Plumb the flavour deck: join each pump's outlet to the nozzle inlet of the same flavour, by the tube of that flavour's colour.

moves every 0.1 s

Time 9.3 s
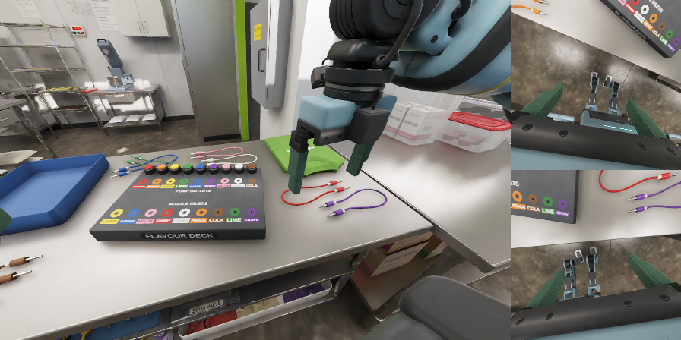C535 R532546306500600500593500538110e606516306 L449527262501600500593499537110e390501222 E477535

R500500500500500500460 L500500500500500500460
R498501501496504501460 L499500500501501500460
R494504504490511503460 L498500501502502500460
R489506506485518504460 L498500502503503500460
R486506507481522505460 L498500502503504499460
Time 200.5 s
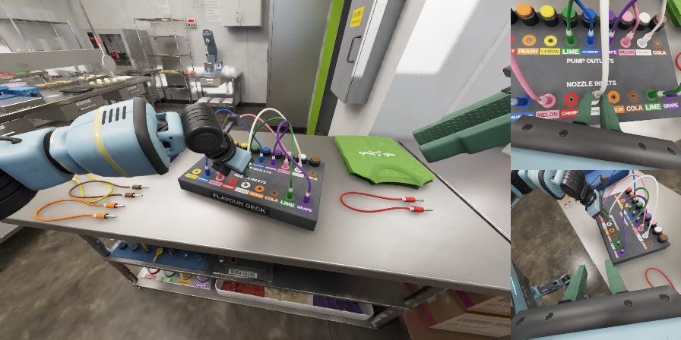C537 R552527296438571534548500588032e642533247 L497583351533584544580500440014e410539293 E500537

L500508500
L500508500
hold
hold
hold
L500506500
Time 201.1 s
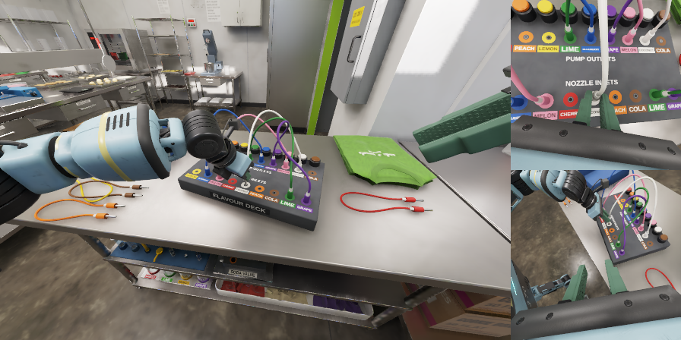C537 R552527296438571534548500588032e642533247 L497585351533584544580500440014e410541293 E500537

L500513500
L500518500
R500501501 L500523500499500500500
L500524500
L500529500e501510501
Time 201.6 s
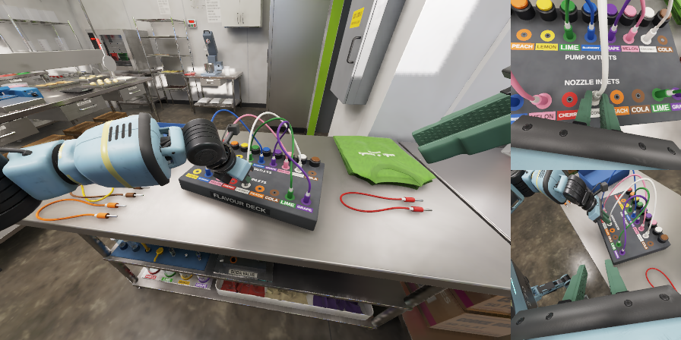C537 R552527296438571534548499588032e642533248 L498588352535581547580500440015e409544294 E500537

L500532500e504507502
L500532500e506508503
Le506510503
L500525500
L500520500
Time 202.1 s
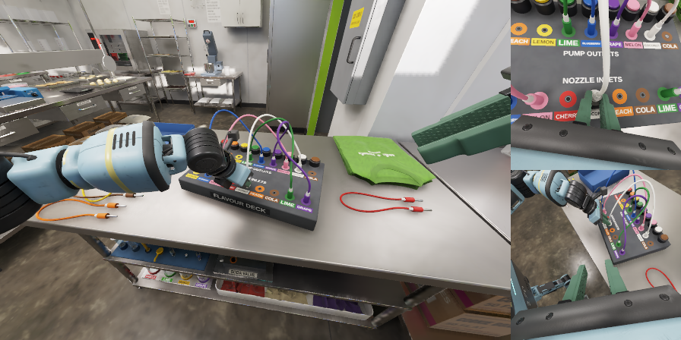C537 R552527296438571534548499588032e642533248 L498592352535581547580500440015e408545294 E500537

hold
L500519500
L500513500
L500508500
L500503500
L500499500
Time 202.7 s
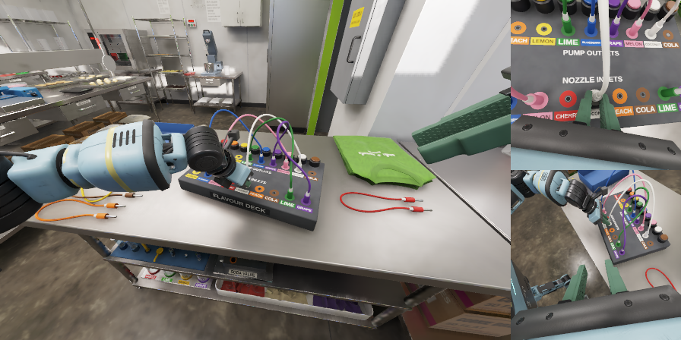C537 R552527296438571534548500588032e642533247 L497592351535582545580500440014e409544293 E500537

hold
L501498500
hold
hold
L500500500500500500500
hold
hold
hold
L500500500500500500518
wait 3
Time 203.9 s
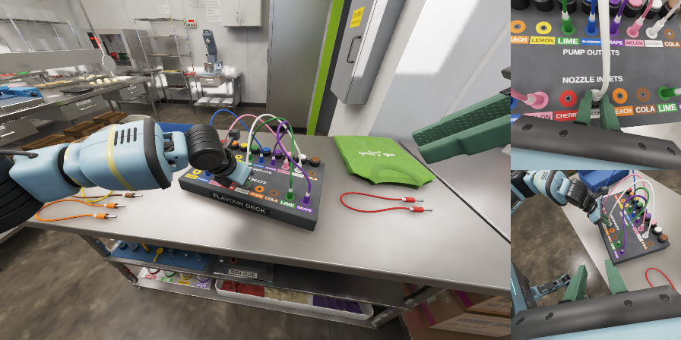C537 R552527296438571534548500588032e642533247 L497592351534583544580499440014e409544293 E500537

hold
hold
hold
hold
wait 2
L499496498
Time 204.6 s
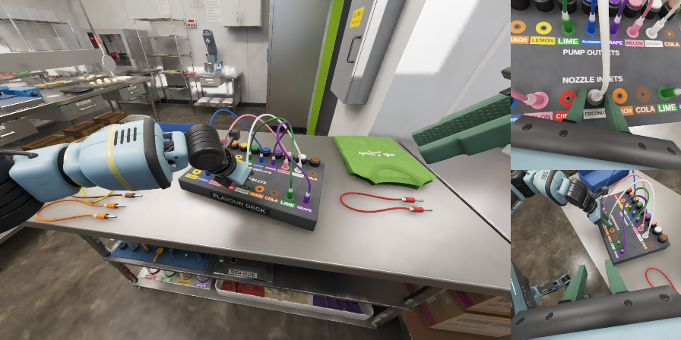C537 R552527296438571534548500588032e642533247 L497592351534583544580500440032e409544293 E500537

L495484493
L491471488
L488463484
L486459481e485478490
L485457480e485477488
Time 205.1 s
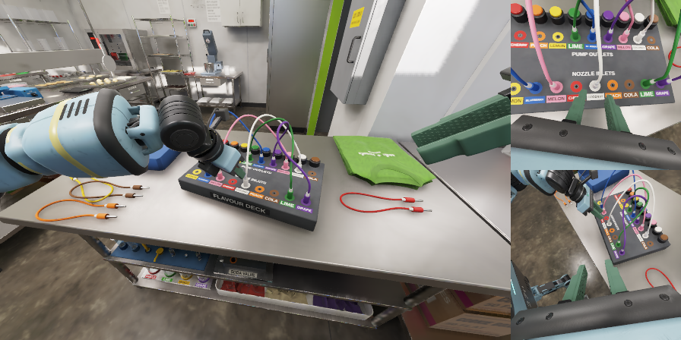C537 R552527296438571534548500588032e642533247 L492577345534583544580500440032e403537290 E500537

L484457478500501500500e484477486
L481460475500503500500
L479461473501505499500
L476466470502507498500
L474470467502509497500
